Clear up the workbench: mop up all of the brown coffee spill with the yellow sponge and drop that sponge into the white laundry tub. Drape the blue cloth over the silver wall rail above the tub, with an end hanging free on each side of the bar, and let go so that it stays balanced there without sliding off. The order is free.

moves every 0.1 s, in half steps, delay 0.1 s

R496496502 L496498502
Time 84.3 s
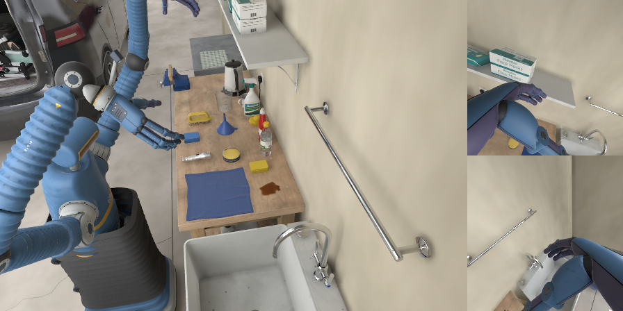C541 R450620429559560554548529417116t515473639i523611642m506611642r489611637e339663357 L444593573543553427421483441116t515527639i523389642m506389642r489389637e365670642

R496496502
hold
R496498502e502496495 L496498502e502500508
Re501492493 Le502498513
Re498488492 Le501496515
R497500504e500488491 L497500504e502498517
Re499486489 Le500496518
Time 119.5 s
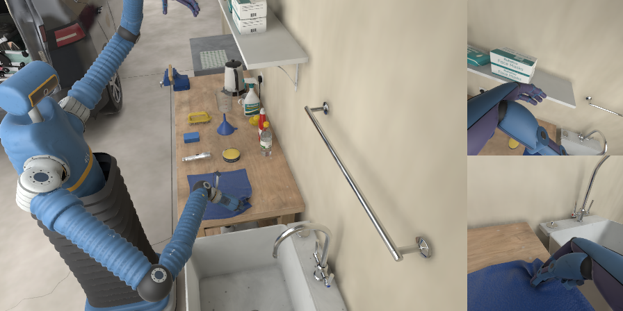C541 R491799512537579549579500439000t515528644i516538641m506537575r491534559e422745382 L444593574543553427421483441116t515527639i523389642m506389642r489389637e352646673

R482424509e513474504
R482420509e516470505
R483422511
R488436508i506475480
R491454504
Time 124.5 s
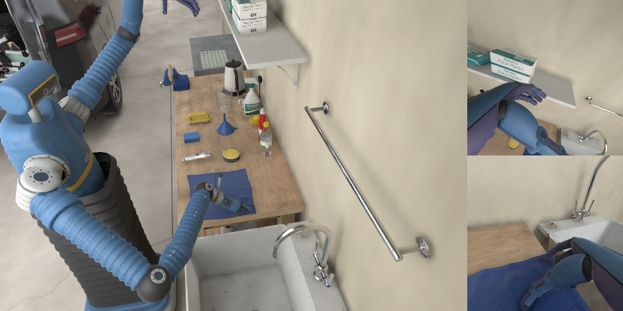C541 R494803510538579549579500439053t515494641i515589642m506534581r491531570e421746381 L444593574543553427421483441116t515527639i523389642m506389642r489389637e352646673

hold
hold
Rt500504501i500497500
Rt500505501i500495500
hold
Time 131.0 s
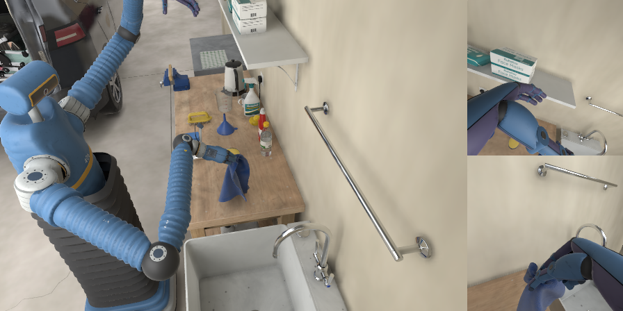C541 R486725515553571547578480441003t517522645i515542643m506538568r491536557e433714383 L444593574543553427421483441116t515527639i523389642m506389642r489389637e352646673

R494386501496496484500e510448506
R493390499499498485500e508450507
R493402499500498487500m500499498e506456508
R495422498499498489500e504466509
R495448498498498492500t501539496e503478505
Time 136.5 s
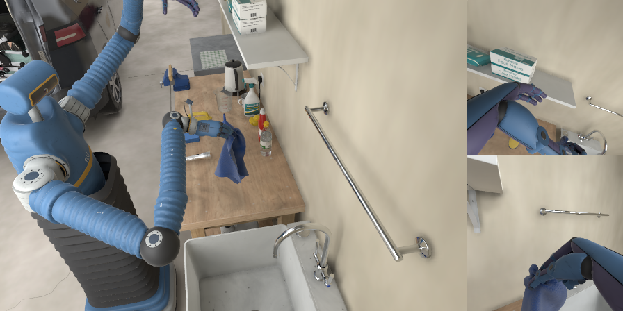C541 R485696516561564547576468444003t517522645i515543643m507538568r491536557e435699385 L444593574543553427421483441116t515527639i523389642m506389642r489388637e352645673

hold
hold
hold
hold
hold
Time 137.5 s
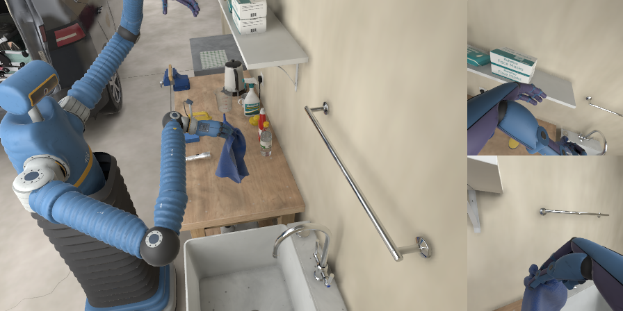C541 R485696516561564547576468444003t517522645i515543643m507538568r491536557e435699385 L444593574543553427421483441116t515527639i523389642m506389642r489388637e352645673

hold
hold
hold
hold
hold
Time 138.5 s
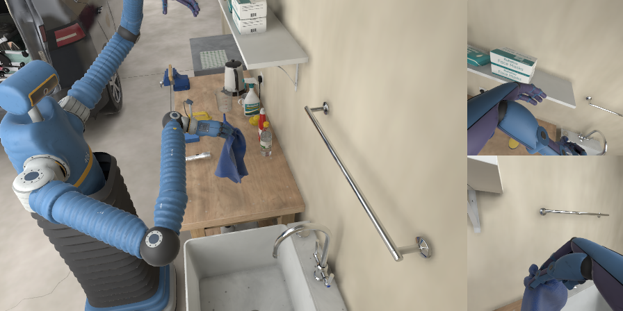C541 R485696516561564547576468444003t517522645i515543643m507538568r491536557e435699385 L444593574543553427421483441116t515527639i523389642m506389642r489389637e352645673

hold
hold
hold
hold
hold
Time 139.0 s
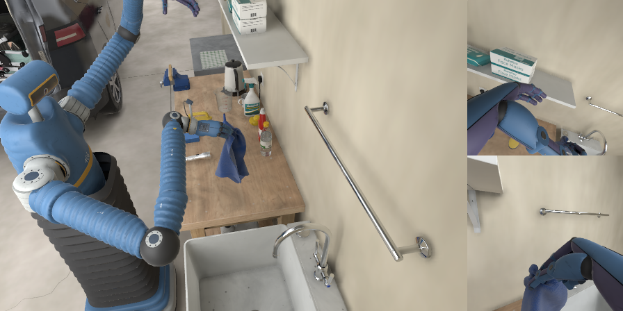C541 R485696516561564547576468444003t517522645i515543643m507538568r491536557e435699385 L444593574543553427421483441116t515527639i523389642m506389642r489388637e352645673

hold
hold
hold
R503482483499502498500
R507462465497504495500
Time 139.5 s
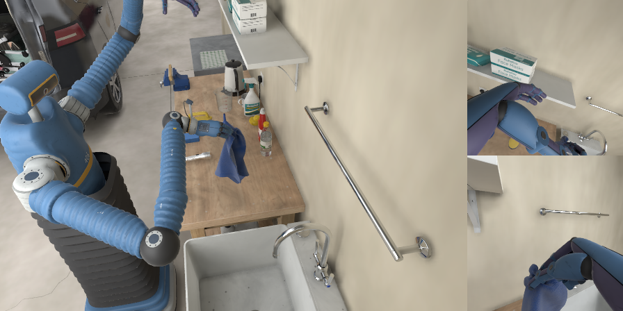C541 R486695515562564546576467444003t517522645i515543643m507538568r491536557e434699384 L444593574543553427421483441116t515527639i523389642m506389642r489389637e352645673

R512440447494506492500
R516426434491506491500e478460460
R519418426491508491500e474454457
R520414423491508491500e472458458
R518416424490508489500e472470458
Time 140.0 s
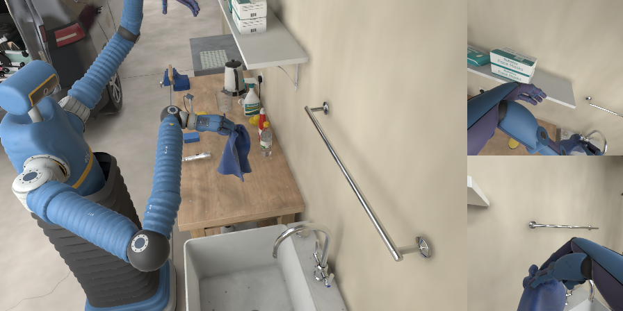C541 R491678499569562538570458442002t517523645i515543643m507538568r491536557e429689374 L444594574543553427421483441116t515527639i523389642m506389642r489389637e352646673

R521412425490508489500e471464461
R520412428492508488500e470466459
R521412429492506488500e471470465
R522410433490506489500e475470472
R522406437490506489500e479468479
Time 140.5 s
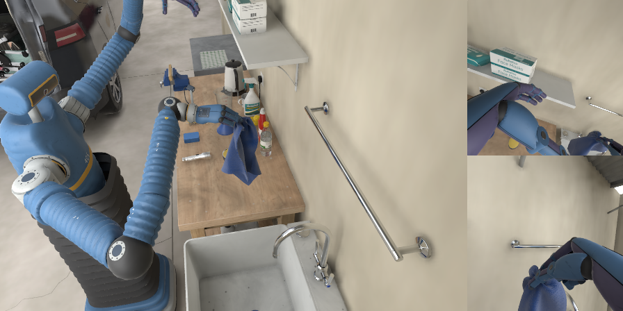C541 R497655480576558528562447442002t517523646i515543643m507538568r491536557e421680365 L444593573543553427421483441116t515527639i523389642m506389642r489389637e352646673

R524404441491506491500e482466487
R525404447489504492500e486470489
R525400452489504492500e488466495
R527396455490502489500e491466500
R527394460491502491500e496468504
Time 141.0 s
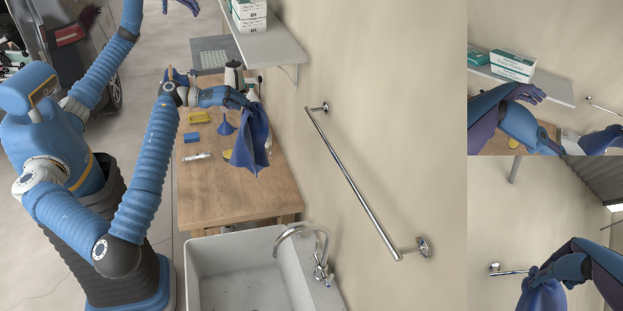C541 R505630466581555520556438445002t517523646i515543643m507538568r491536557e417671362 L444593573543553427421483441116t515527639i523389642m506389642r489389637e352646673

R529394463489502492500e498464510
R530392470489502492500e501460515
R530392474489500492500e504460521
R529392477489500492500e505460524
R529390477490500494500e505456529
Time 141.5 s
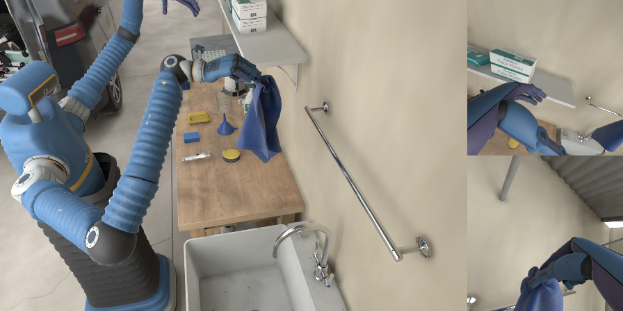C541 R513603458584552515552430451002t517523646i515543643m507538568r491536557e416660366 L444593573543553427421483441116t515527639i523389642m506389642r489389637e352646673

R528390479490500494500e507456532
R529390481489498492500e508460534
R530390480489498492500e507456537
R534392479489500492500e506454539
R543400483489500492500e510456547
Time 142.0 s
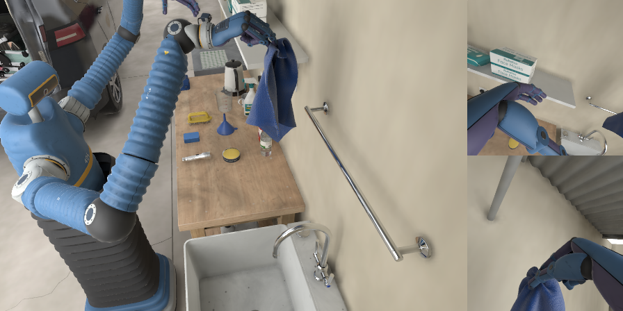C541 R523575453586549511549423459002t517523646i515543643m507538568r491536557e417647374 L444593573543553427421483441116t515527639i523389642m506389642r489389637e352646673

R555412488490500489500e515464553
R568432497492500488500e520472557
R576452504492502488500e525482559
R581468511492502488500e528488560
R585480513494502487500e529492562
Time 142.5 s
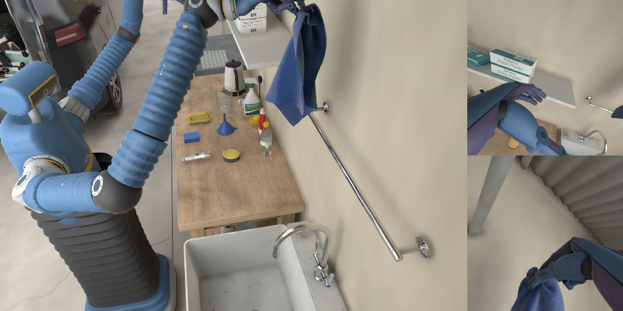C541 R541559453590543506543417465002t517524646i515543643m507538568r491536557e422639389 L444593574543553427421483441116t515527639i523389642m506389642r489389637e352645673

R584488512495502489500e528496564
R578492513496502491500e527498567
R570496510498500492500e528498564
R563500509499500494500e523500560
R559506506e521500559
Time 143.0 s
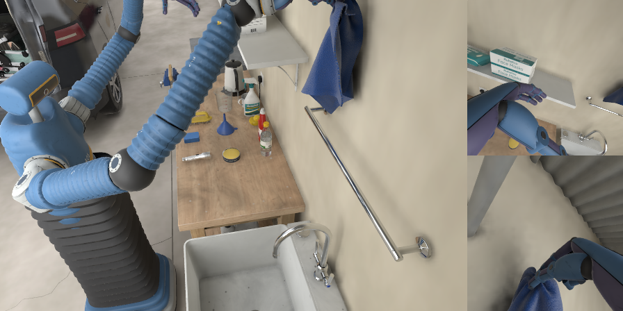C541 R562558456592538504537413468002t517524646i515543644m507538568r491536557e427637404 L444593574543553427421483441116t515527639i523389642m506389642r489389637e352646673

R555512506e520500557
R538530504500500500500
R520548499499500503500
R506566495500500504500
R501578493501500506500
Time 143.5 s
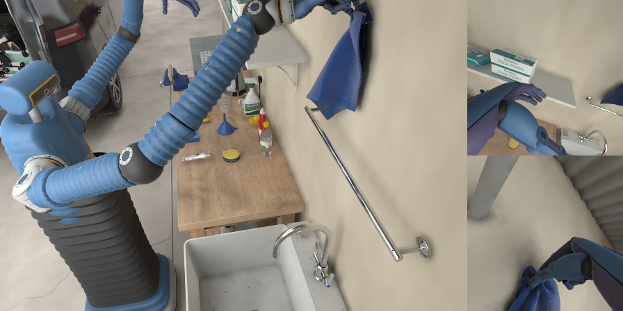C541 R571568458592540504539414468002t517524646i515543644m507538568r491536557e431642407 L444593574543553427421483441116t515527639i523389642m506389642r489389637e352646673

R499586494500500509500e509544464
R499586498500500509500e505542466
R497584499499500507500e506542468
R497586499499500507500e508546471
R498584496500500509500e504544473
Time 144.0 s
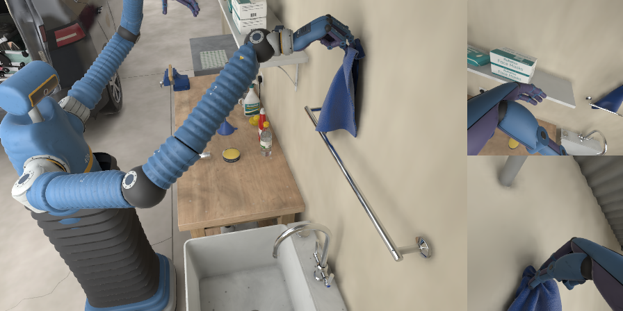C541 R571591458589546504544416468002t518524646i515543643m507538568r491536557e432653396 L444593574543553427421483441116t515527639i523389642m506389642r489388637e352646673

R498584496500500509500e506544477
R498584496499500507500e504540478
R499584498499500507500
R498584496500500509500
R497584499500500509500
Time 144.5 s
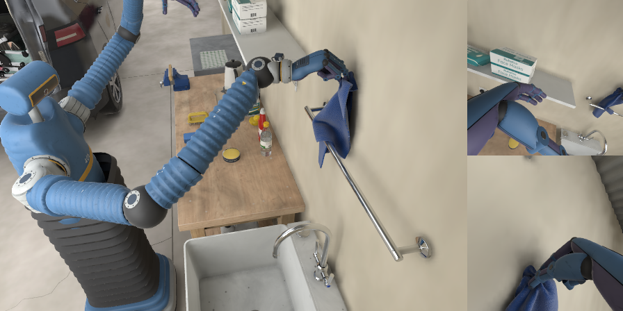C541 R571615457585552504550420468002t518523646i515543643m507538568r491536557e432664389 L444593574543553427421483441116t515527639i523389642m506389642r489389637e352646673

R498582496500500509500e504538485
R497580499500500509500e498532483
R496564497
R497542499500500504500
R497520499
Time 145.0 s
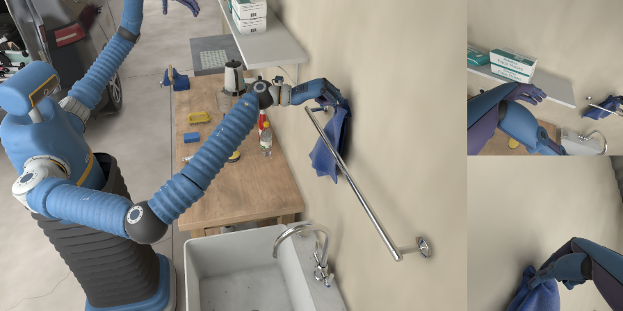C541 R571633457582557503555423468002t518523646i515543643m507538568r491536557e432672384 L444593573543553427421483441116t515527639i523389642m506389642r489389637e352646673

hold
hold
hold
hold
R497496499
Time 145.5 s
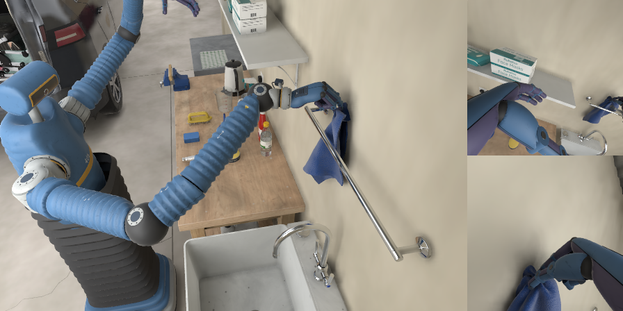C541 R571635457582557503555423468002t518523646i515543643m507538568r491536557e432672384 L444593574543553427421483441116t515527639i523389642m506389642r489389637e352646673

R498496501
hold
hold
hold
hold
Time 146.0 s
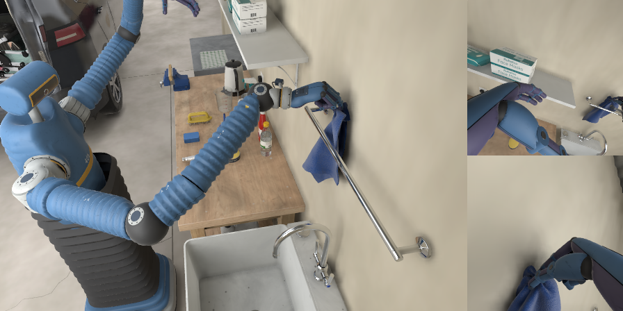C541 R571635457582557503555423468002t518523646i515543643m507538568r491536557e432672384 L444593574543553427421483441116t515527639i523389642m506389642r489388637e352646673

hold
hold
hold
hold
hold
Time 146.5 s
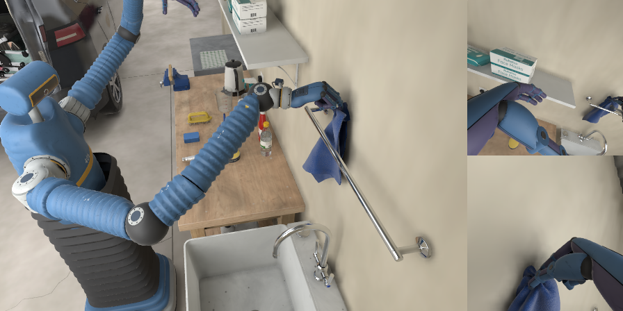C541 R571635457582557503555423468002t518523646i515543643m507538568r491536557e432672384 L444593574543553427421483441116t515527639i523389642m506389642r489389637e352646673

hold
hold
R473496496
R451498491
R432498485e475508454
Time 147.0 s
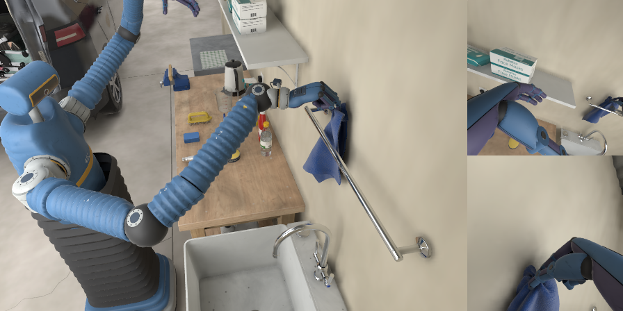C541 R567635457582557503555423468002t518523646i515543643m507538568r491536557e430673381 L444593574543553427421483441116t515527639i523389642m506389642r489388637e352646673

R423500485t500538494e474508453
R419508485e471508450
R422520487
R429532488
R437544491
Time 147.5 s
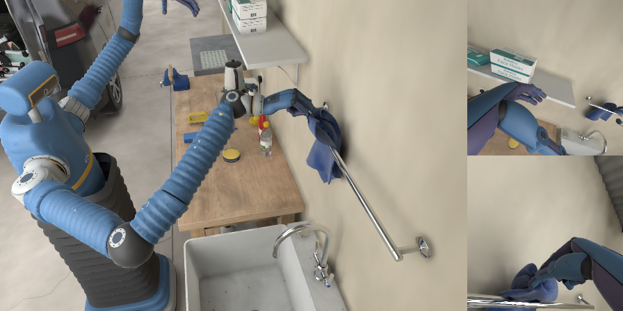C541 R548639454582557503555423468002t518523645i515543643m507538567r491536557e422676368 L444593573543553427421483441116t515527639i523389642m506389642r489389637e352646673

R448554490
R458560492e479526468
R470562495
R480564496
R493566499
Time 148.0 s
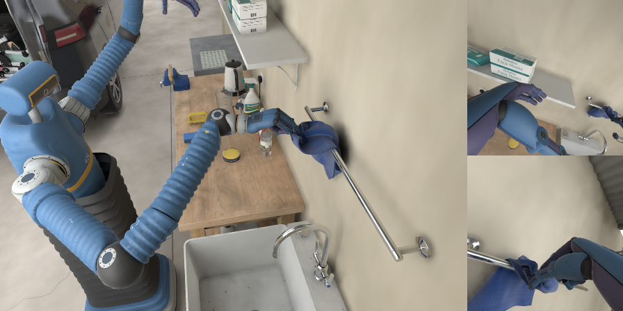C541 R538655452582557503555423468002t517523645i515543643m507538567r491536557e417684359 L444593573543553427421483441116t515527639i523389642m506389642r489389637e352646673

R503562501e500528496
R510554502e502524499
R515546504e504516503
R520544504
R522538504
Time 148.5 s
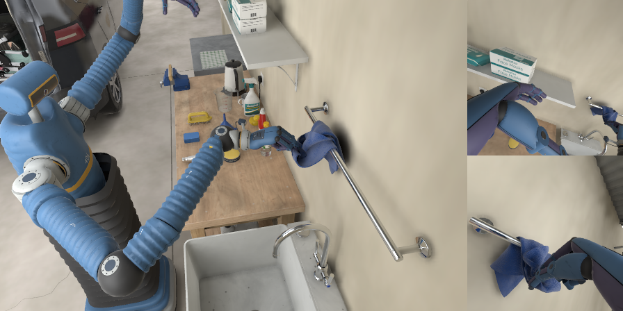C541 R542670452582557503555423468002t517523645i515543643m507538567r491536557e417689359 L444594573543553427421483441116t515527639i523389642m506389642r489389637e352646672

R522534504
R519530502
R510514502
hold
R496496502
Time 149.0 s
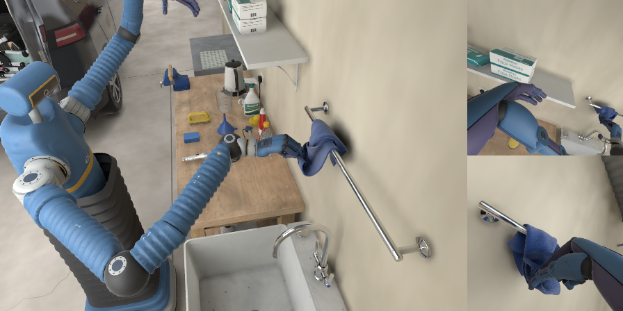C541 R546676453582557503555423468002t517523645i515543643m507538567r491536557e419692360 L444593573543553427421483441116t515527639i523389642m506389642r489388637e352646672

hold
hold
R497496499
hold
hold
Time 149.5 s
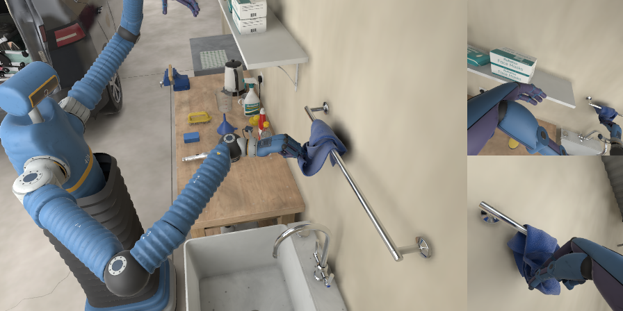C541 R546676453582557503555423468002t517523645i515543643m507538567r491536557e419692360 L444593573543553427421483441116t515527639i523389642m506389642r489389637e352646672

hold
hold
hold
hold
hold
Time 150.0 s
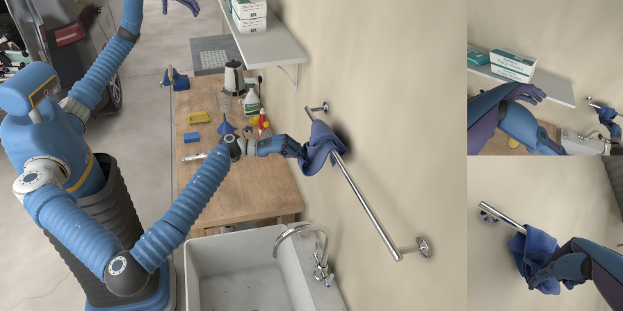C541 R546676453582557503555423468002t517523645i515543643m507538567r491536557e419692360 L444593573543553427421483441116t515527639i523389642m506389642r489388637e352646672

hold
hold
hold
hold
hold
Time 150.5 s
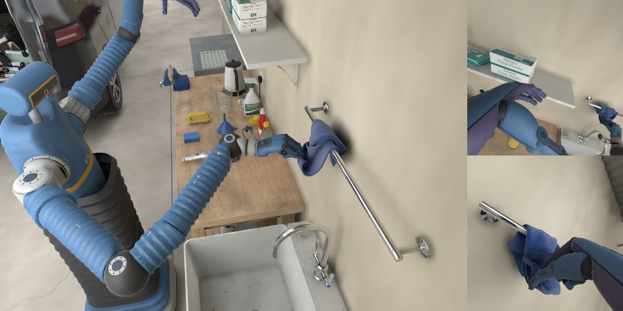C541 R546676453582557503555423468002t517523645i515543643m507538567r491536557e419692360 L444593573543553427421483441116t515527639i523389642m506389642r489388637e352646672

hold
R486480498
R473462496
R461444493e491474491
R456434493
R457422495
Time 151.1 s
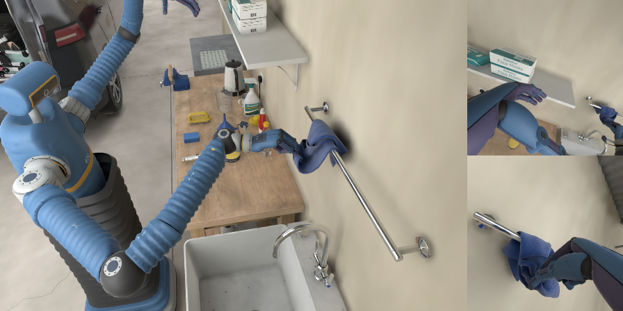C541 R540667452582557503555423468002t517523645i515543643m507538567r491536557e416688358 L444593573543553427421483441116t515527639i523389642m506389642r489388637e352645673

R466424495
R479416497e501464506
R488412499
R495406503
R503408501
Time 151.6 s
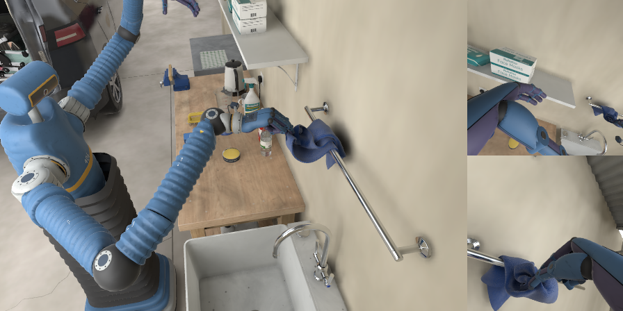C541 R535646452582557503555423468002t518523645i515543643m507538567r491536557e417680360 L444593573543553427421483441116t515527639i523389642m506389642r489389637e352646673

R513412503e517462530
R522418504e520462535
R534424505e522464540
R544432507e528472547
R551438508e526472547
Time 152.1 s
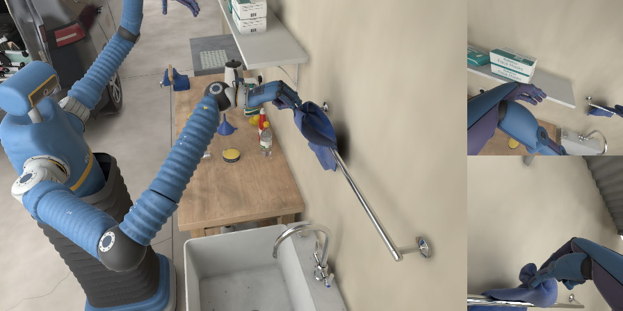C541 R543626453582558503556423468002t518523645i515543643m507538567r491536557e421670368 L444593573543553427421483441116t515527639i523389642m506389642r489388637e352646673

R554446509
R556460510
R558480509
R558502509
R553516507e522506536
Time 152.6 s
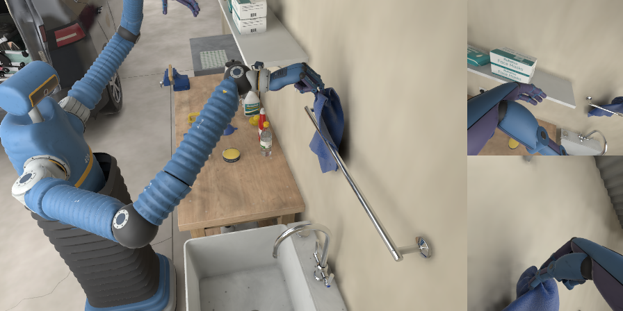C541 R559619456581558503556423468002t518523645i515543643m507538567r491536557e428666380 L444593574543553427421483441116t515527639i523389642m506389642r489389637e352646673

R550526506e521508532
R545526504e520510530
R538526505
R529520504
R514510502
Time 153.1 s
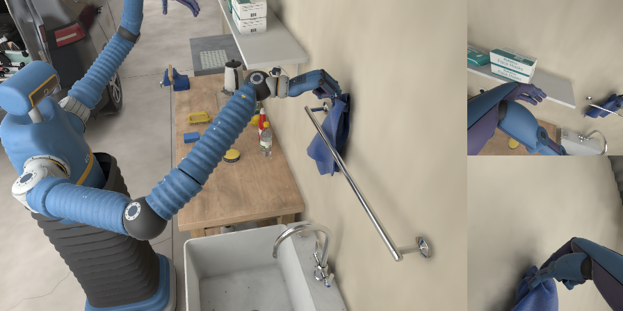C541 R570626458582558503556423468002t518523645i515543643m507538567r491536557e432668386 L444593574543553427421483441116t515527639i523389642m506389642r489389637e352646673

R504500498
hold
hold
hold
hold
